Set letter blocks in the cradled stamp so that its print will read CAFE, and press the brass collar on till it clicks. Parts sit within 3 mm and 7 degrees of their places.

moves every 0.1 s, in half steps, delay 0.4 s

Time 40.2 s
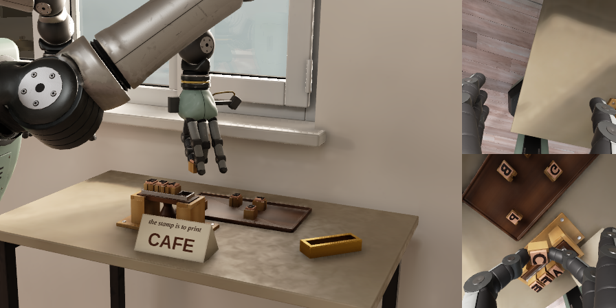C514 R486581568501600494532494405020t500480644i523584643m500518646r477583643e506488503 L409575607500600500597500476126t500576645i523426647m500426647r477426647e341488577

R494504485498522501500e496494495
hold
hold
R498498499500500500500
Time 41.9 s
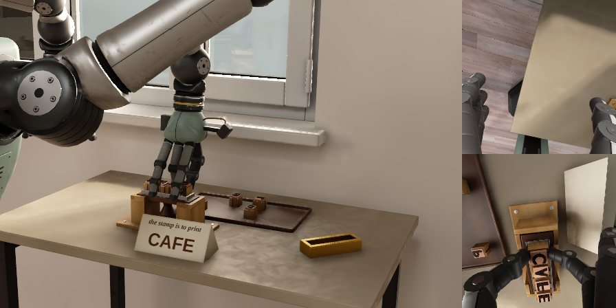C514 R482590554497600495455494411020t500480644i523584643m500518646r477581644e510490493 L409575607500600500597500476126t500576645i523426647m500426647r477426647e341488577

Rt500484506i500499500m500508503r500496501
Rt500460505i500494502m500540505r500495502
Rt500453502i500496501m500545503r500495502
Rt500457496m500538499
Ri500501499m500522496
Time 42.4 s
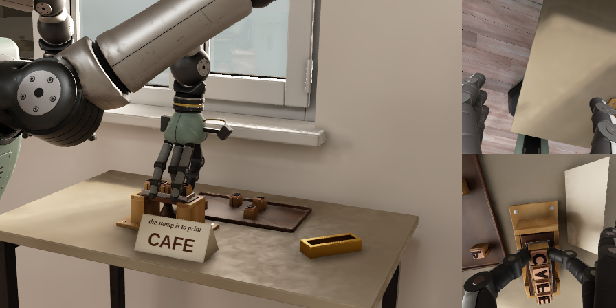C514 R482590554497600495456494411020t500480644i523584643m500518646r477580644e510490493 L409575607500600500597500476126t500576645i523426647m500426647r477426647e341488577

Rt500488496i500501499m500515496
Rt500493497i500503498m500510497r500499500
R501496498t500498498i500500497m500503498r500497500
R512484492500494500500t500502499i500498497m500496499r500494500
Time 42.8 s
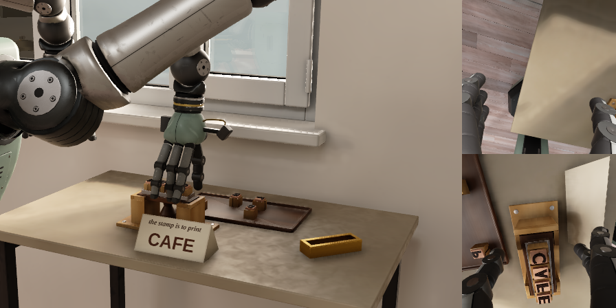C514 R482590554497600495456494411102t500439650i523574648m500559651r477575646e510490493 L409575607500600500597500476126t500576645i523426647m500426647r477426647e341488577

R531472485500488500500t500506499i500493497m500492499r500492500
R565476473500476500500t500509500i500493498m500490500r500491500e500494456
R595488462500466500500t500510500i500492499m500490500r500490500e501496446
R612496457501460498500t500509500i500491500m500490500r500489500e495490447
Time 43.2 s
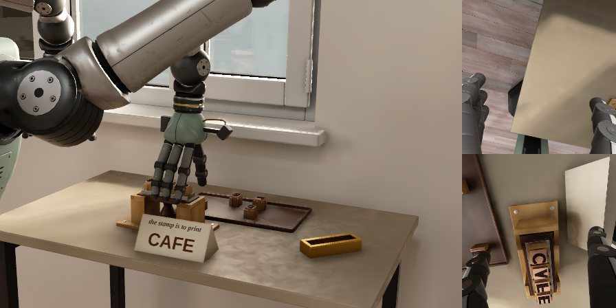C514 R482590554497600495456494411126t500427646i523572649m500572647r477573647e510490493 L409575607500600500597500476126t500576645i523426647m500426647r477426647e341488577

R618500453501458498500t500507500i500490500m500489500r500489500e491488455
R616506454501458498500t500506499i500489500m500489500r500489500e496496464
R616514454501458498500t500506499i500489500m500489500r500489500
R616522456501460498500t500507499i500489500m500489500r500489500
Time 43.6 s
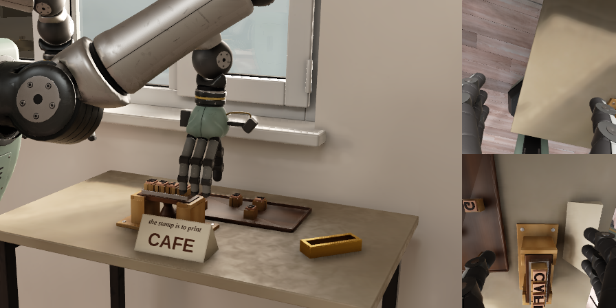C514 R496586549497600494471494404108t500435646i523562647m500561647r477562647e511490483 L409575607500600500597500476126t500576645i523426647m500426647r477426647e341488577

R614528454501460498500t500508500i500489500m500488500r500489500
R608530456501460498500t500509500i500489500m500490500r500489500
R601530460501464498500t500510500i500495500m500495500r500495500
R575530470499474498500t500510500i500495500m500497500r500496500
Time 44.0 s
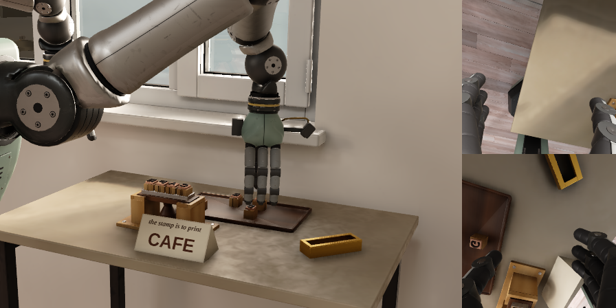C514 R521588539499600495502495400087t500443645i523550647m500548647r477549647e511490473 L409575607500600500597500477126t500576645i523426647m500426647r477426647e341488577

R542528481499484498500t500510500m500498500
R518514491t500499500i500499500
Rt500503499i500496499m500496499r500496499
Rt500501500i500499500m500499500r500499500
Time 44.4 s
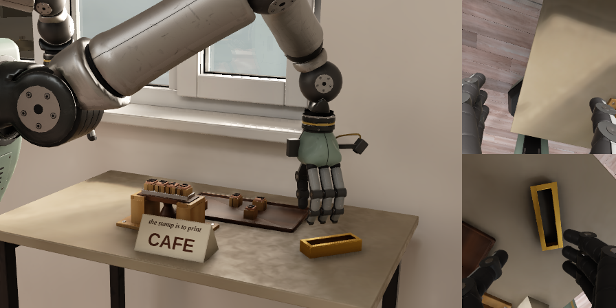C514 R545595530500600496530496405067t500452645i523538647m500537647r477537647e512492472 L409575607500600500597500476126t500576645i523426647m500426647r477426647e340488577

R496498499t500505500i500499500
Rt500501500
Rt500507499i500496499m500497499r500497499
R498508501t500503500i500497500m500497500r500497500
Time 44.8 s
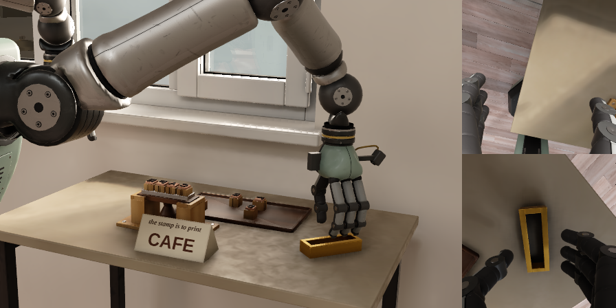C514 R551599528501600496537496407060t500457645i523536647m500535647r477535647e513494473 L409575607500600500597500476126t500576645i523426647m500426647r477426647e340488577

R497524503t500505500i500494500m500494500r500493500
R497534503t500507500i500492500m500491500r500491500
R496532501t500510500i500490500m500490500r500489500
R498524499t500512500i500495500m500495500r500495500
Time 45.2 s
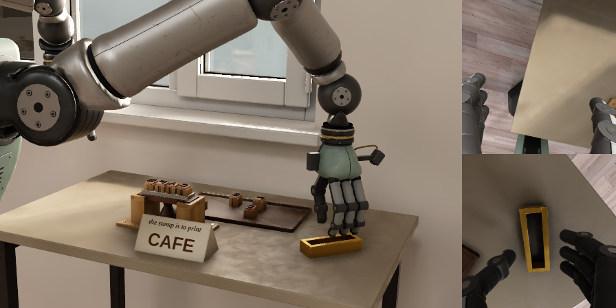C514 R551599528501600496537496407053t500462645i523533646m500533646r477534646e513494473 L409575607500600500597500476126t500576645i523426647m500426647r477426647e340488577

R498516499t500505500i500499500m500501500r500499500
R497512497t500508498i500496499m500496499r500495499
Rt500524491i500486496m500485496r500485496
Rt500539480i500477492m500476492r500477492
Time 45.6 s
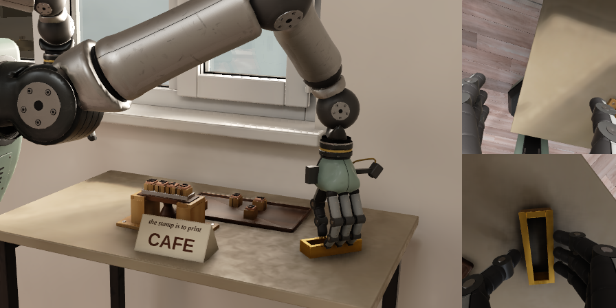C514 R551606529501600495537495407037t500469645i523525646m500525647r477524647e515498474 L409575607500600500597500476126t500576645i523426647m500426647r477426647e340488577

Rt500542476i500475491m500475491r500475490
Rt500543476i500475491m500475491r500474490
Rt500542476m500475490
hold
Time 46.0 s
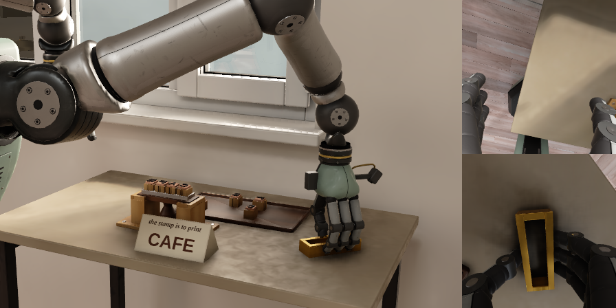C514 R551608529501600496537496407032t500473644i523523646m500523646r477523646e516499474 L409575607500600500597500476126t500576645i523426647m500426647r477426647e340488577

hold
R492488500500502500500
R481470506500506500500
R455448517502514499500
R422436527500522500500
R404430534500528500500
R398430536500530500500
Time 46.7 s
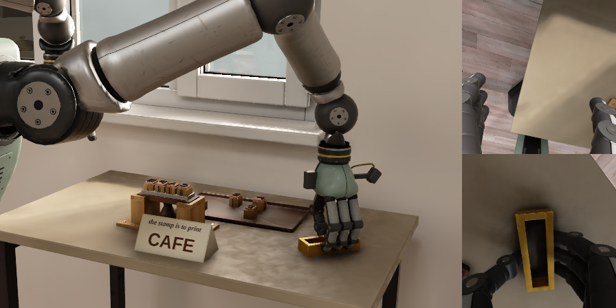C514 R550607529501600495536495407032t500473644i523523646m500523646r477523646e516499474 L409575607500600500597500476126t500576645i523426647m500426647r477426647e340488577

R398434536500530500500
R394436537498530501500
R391446540499532502500
R383458542501534502500
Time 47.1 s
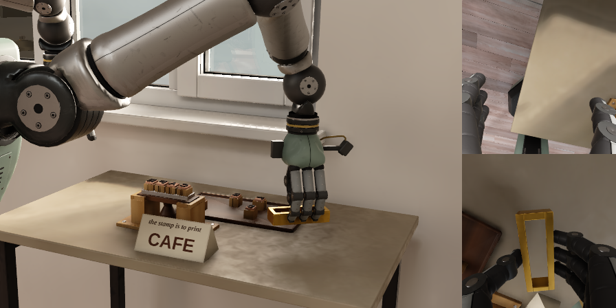C514 R534593535501600496519496402032t500473644i523523646m500523646r477523646e513493472 L409575607500600500597500476126t500576645i523426647m500426647r477426647e340488577

R381474543501536502500
R377486544501536502500
R379498544499536502500
R383504542499534502500
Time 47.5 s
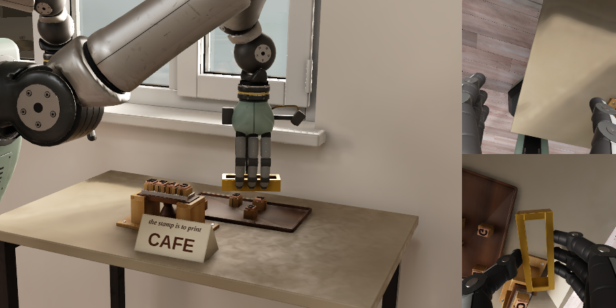C514 R511582544500600495496495400032t500473644i523523646m500523646r477523646e509487475 L409575607500600500597500476126t500576645i523426647m500426647r477426647e341488577

R400510535501528502500
R430514525501520502500
R460512514501512502500
R483506505
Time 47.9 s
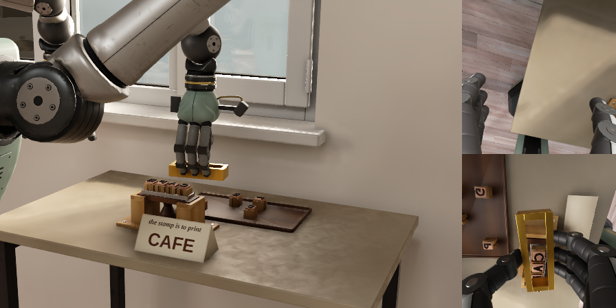C514 R486580553499600495469495405032t500473644i523523646m500523646r477523646e505482486 L409575607500600500597500476126t500576645i523426647m500426647r477426647e341488577

hold
hold
hold
R499508498501498502500
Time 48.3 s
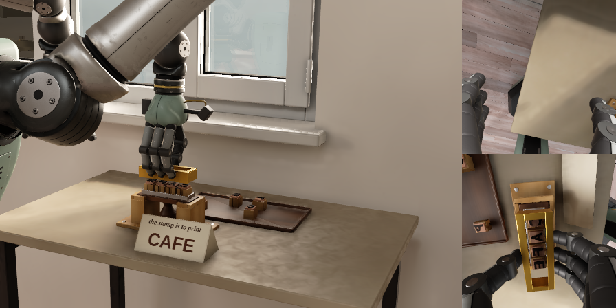C514 R473583558498600495457495410032t500473644i523523646m500523646r477523646e501480496 L409575608500600500597500476126t500576645i523426647m500426647r477426647e341488577

R501520496500494500500
R501524496
R499522498
R498520499
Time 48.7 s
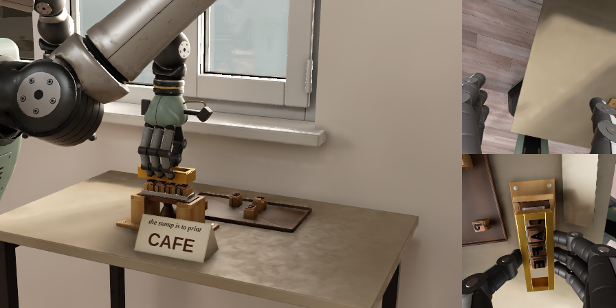C514 R473583558498600496458495410032t500473644i523523646m500523646r477523646e502480497 L409575607500600500597500476126t500576645i523426647m500426647r477426647e341488577

R498514499
R499506498502500499500
hold
hold
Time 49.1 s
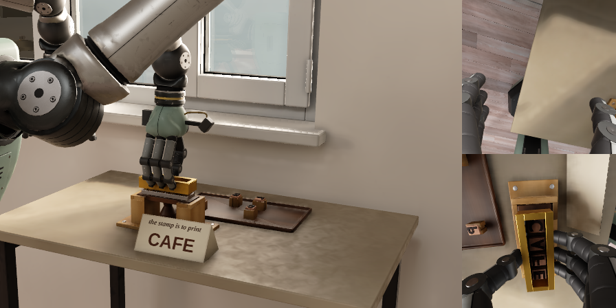C514 R473588558498600495460495408032t500473644i523523646m500523646r477523646e503482499 L409575607500600500597500476126t500576645i523426647m500426647r477426647e341488577

hold
R498492499
R496482499
hold
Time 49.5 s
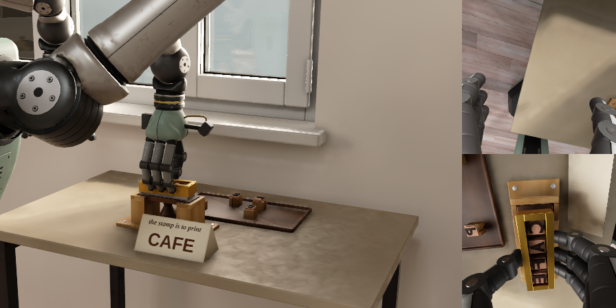C514 R473590558499600496460496408032t500474644i523523646m500523646r477523647e503483499 L409575607500600500597500476126t500576645i523426647m500426647r477426647e341488577

R498492499
hold
hold
R499502498500502500500t500541477i500474490m500474490r500473489
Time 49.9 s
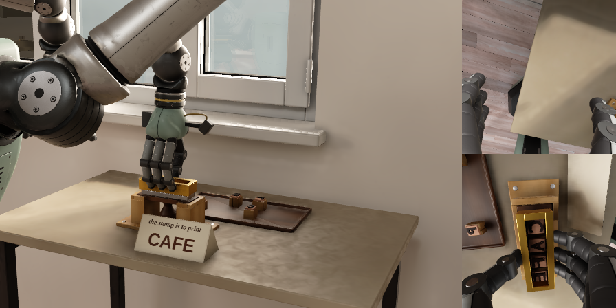C514 R473588558498600496460496409032t500474644i523523646m500523646r477523646e503483499 L409575607500600500597500476126t500576645i523426647m500426647r477426647e341488577

R499506498
R499506498
R498504499
hold
hold
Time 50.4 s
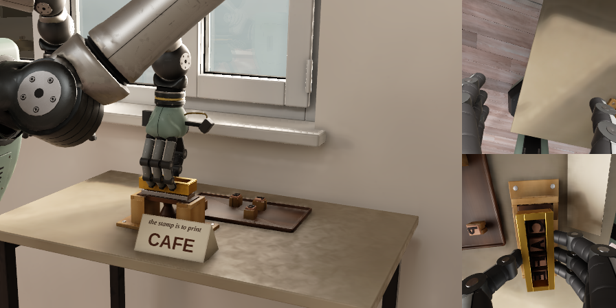C514 R473588558498600496459496409032t500474644i523523646m500523646r477523646e503482498 L409575607500600500597500476126t500576645i523426647m500426647r477426647e341488577

R498500499
R498496499
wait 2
R497500497
R497502497
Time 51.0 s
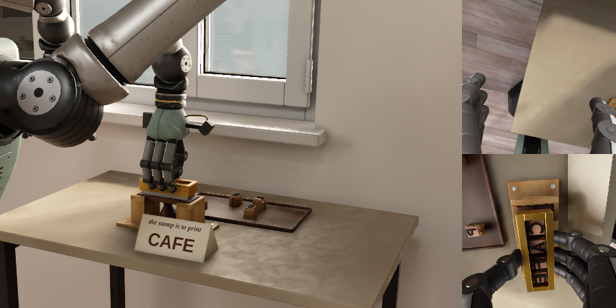C514 R474589558498600496459495409032t500474644i523523646m500523646r477523646e503483499 L409575607500600500597500476126t500576645i523426647m500426647r477426647e341488577

R499504496
hold
hold
R497500497
R497494497
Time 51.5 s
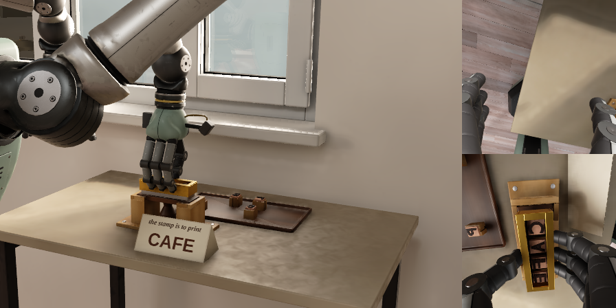C514 R473589558498600496459496409032t500473644i523523646m500523646r477523646e503483499 L409575607500600500597500476126t500576645i523426647m500426647r477426647e341488577

hold
R498494499
R498498499
R498502499
R499504498
R499504498
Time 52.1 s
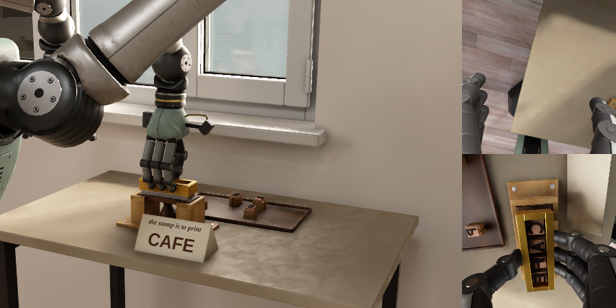C514 R473589558498600496459495409032t500474644i523523646m500523646r477523646e503483498 L409575607500600500597500476126t500576645i523426647m500426647r477426647e341488577

R498502499
hold
hold
R498502499
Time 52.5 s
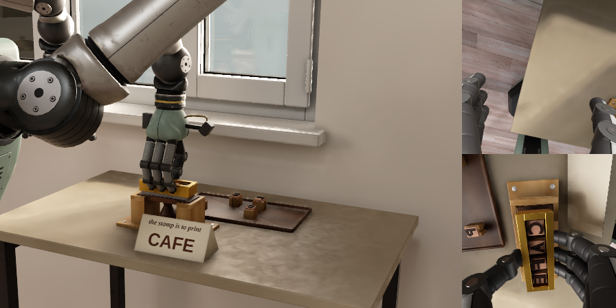C514 R474590558498600496459496409032t500474644i523523646m500523646r477523646e503483499 L409575607500600500597500476126t500576645i523426647m500426647r477426647e341488577

R498508499
R498512499
R498516499
R498522499
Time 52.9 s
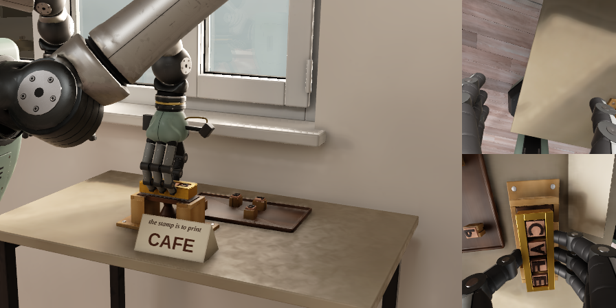C514 R474590558498600496459496409032t500474644i523523646m500523646r477523646e503483499 L409575607500600500597500476126t500576645i523426647m500426647r477426647e341488577

R499526498i500475491m500475491r500475491
hold
R499522498
R499514498
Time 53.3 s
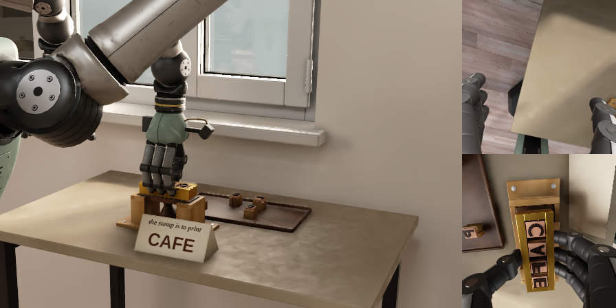C514 R473591558498600496459496409032t500474644i523523646m500523646r477523646e504483500 L409575607500600500597500476126t500576645i523426647m500426647r477426647e341488577

R499502498
R499494498
R498488499
R498488499
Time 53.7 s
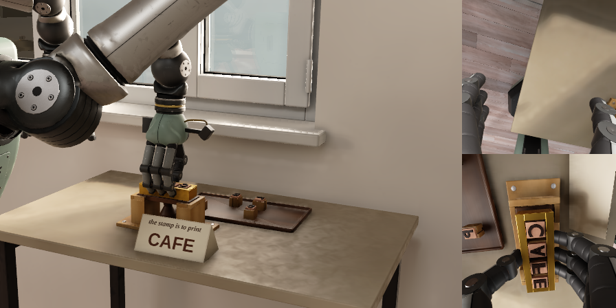C514 R473591558498600496459496409032t500474644i523523646m500523646r477523646e504484500 L409575607500600500597500476126t500576645i523426647m500426647r477426647e341488577

hold
hold
hold
R498502499t500533485i500480494m500480494r500480494
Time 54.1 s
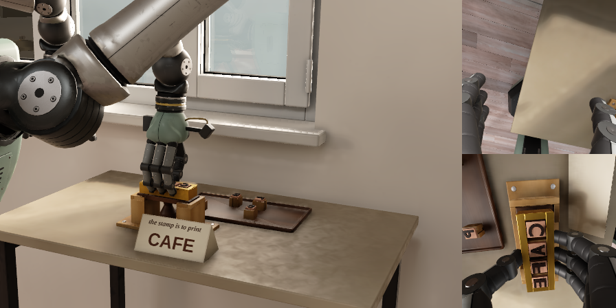C514 R474590558498600496459495409032t500474644i523524646m500523646r477523646e503483499 L409575608500600500597500477126t500576645i523426647m500426647r477426647e341488577

R498506499t500512496i500493498m500493498r500493498
Rt500499500i500500501m500500499r500500499
Ri500501500m500501500r500501500
hold
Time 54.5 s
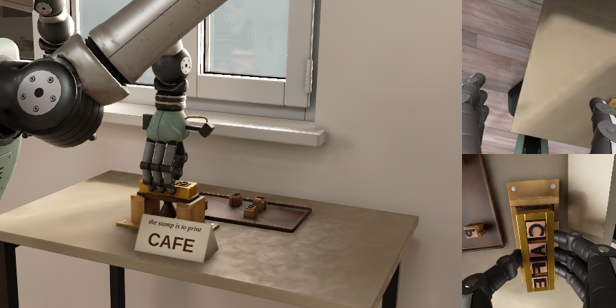C514 R473590558498600496459495409032t500474644i523524646m500524646r477523647e503483499 L409575607500600500597500476126t500576645i523426647m500426647r477426647e341488577

Rt500500499i500501499m500501500r500501500
Rt500498500i500503500m500502500r500502500
Rt500493501i500508500m500509500r500509500
Rt500488501i500511500m500511500r500511500
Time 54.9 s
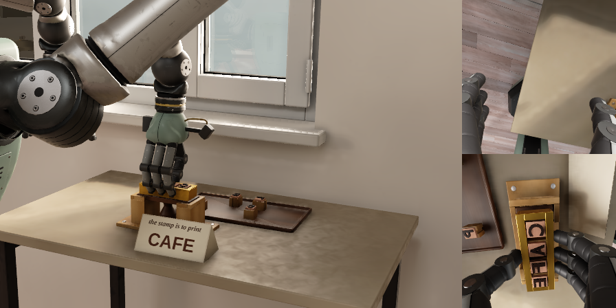C514 R473591558498600496459495409037t500471644i523526647m500526647r477526647e503483500 L409575607500600500597500476126t500576645i523426647m500426647r477426647e341488577

R498494499i500510500m500510500r500510500
R498474499t500494501i500506500
R499452498t500498500
R501444496
R508448491
R534446482
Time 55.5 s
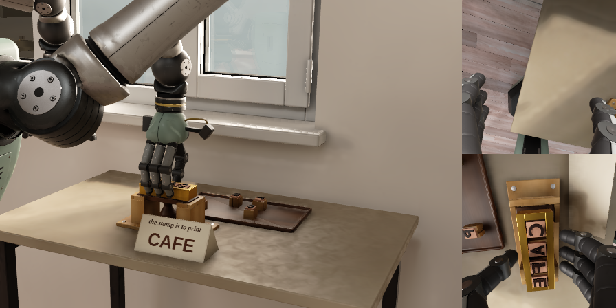C514 R473591558498600496459495409055t500462645i523535647m500535647r477535647e503483499 L409575607500600500597500476126t500576645i523426647m500426647r477426647e341488577

R562446469e510502443
R582448459
R589456455
R588460453e486486446
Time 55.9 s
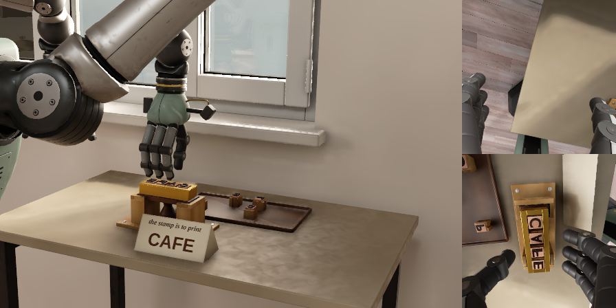C514 R474580557498600496459496409060t500460645i523538647m500538647r477537647e502480493 L409575607500600500597500476126t500576645i523426647m500426647r477426647e341488577

R579464458e477478457
R560470470
R540480480
R519490488
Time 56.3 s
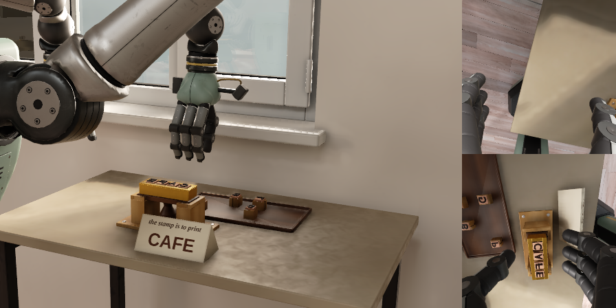C514 R491569550497600497459496409060t500460645i523538647m500538647r477538647e504481479 L409575607500600500597500476126t500576645i523426647m500426647r477426647e341488577

hold
R498498499
hold
hold
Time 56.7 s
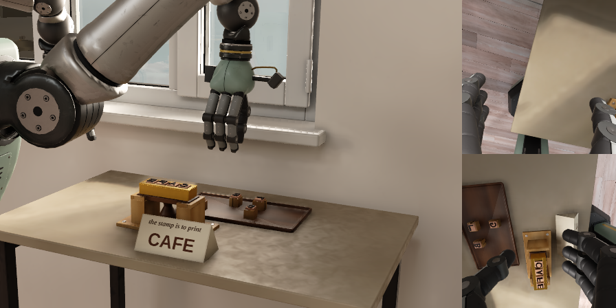C514 R505564543497600496459496409060t500460645i523538647m500538647r477538647e501478471 L409575607500600500597500477126t500576645i523426647m500426647r477426647e341488577

hold
hold
hold
hold
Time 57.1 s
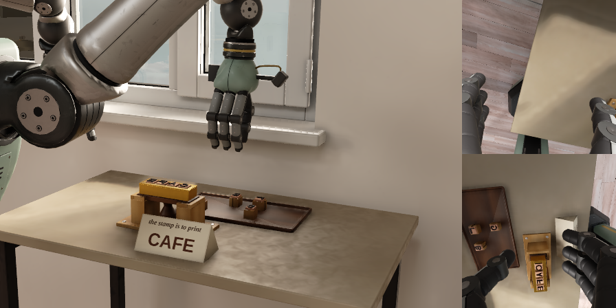C514 R506563542498600496459495409060t500460645i523538647m500538647r477538647e501478471 L409575607500600500597500476126t500576645i523426647m500426647r477426647e341488577

hold
hold
hold
hold
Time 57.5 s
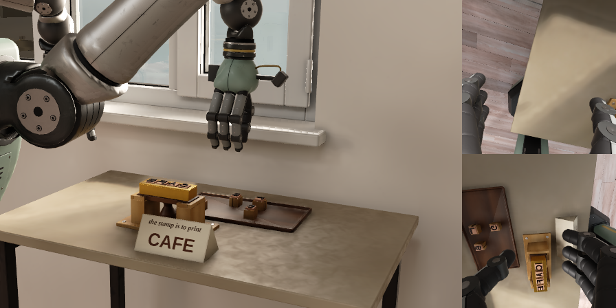C514 R506563542498600496459495409060t500460645i523538647m500538647r477538647e501478471 L409575607500600500597500476126t500576645i523426647m500426647r477426647e341488577

hold
hold
hold
hold
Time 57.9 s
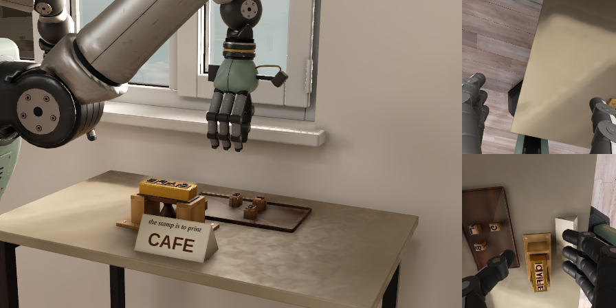C514 R506563542498600496459495409060t500460645i523538647m500538647r477538647e501478471 L409575607500600500597500476126t500576645i523426647m500426647r477426647e341488577

done
